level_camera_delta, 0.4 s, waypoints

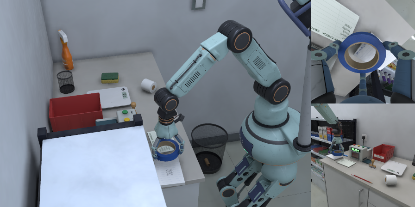R 27 1077 1146, 0 100 0, 25 0 -97, 106, tips 0 -64 147, 51 28 147, -53 29 147. Camera 2048, -1 59 81, 100 2 0

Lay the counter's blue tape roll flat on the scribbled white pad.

R511516439500502499485t500513501i480490499m520489500
